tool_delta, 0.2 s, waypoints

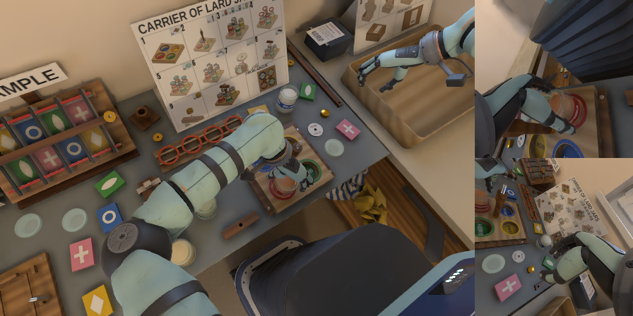R 356 446 405, 1 100 -1, -91 2 42, 36, tips 13 15 104, 18 64 105, 3 64 106. L 157 580 199, 1 100 2, -95 0 32, 75, tips 13 5 105, 18 -83 106, 4 -83 106. Base. Camera 656, 5 91 41, 100 -6 0

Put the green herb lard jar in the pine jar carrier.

R500500500500500500499t500500500i500500500m500500500 L502505468500500498501t500500500i500500500m500499500 B500500500
